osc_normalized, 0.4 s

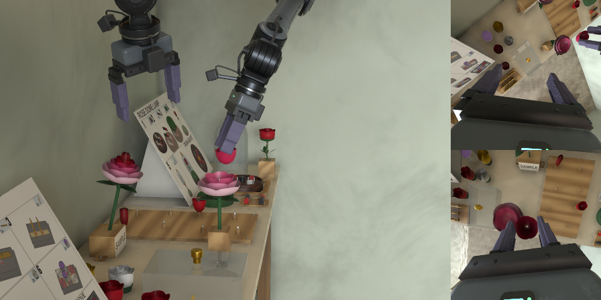R 254 -188 246, 39 13 -91, 31 -95 0, 46. L 351 106 382, 0 -32 -95, -72 -66 23, 94. Base. Camera 65 1270 565, 12 -97 -22, -99 -13 0

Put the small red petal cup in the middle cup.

[0.055, 0.297, 0.048, -0.004, -0.004, 0.000, 0.12, 0.000, 0.000, 0.000, 0.000, 0.000, 0.000, -1.00, 0.000, 0.000, 0.000]
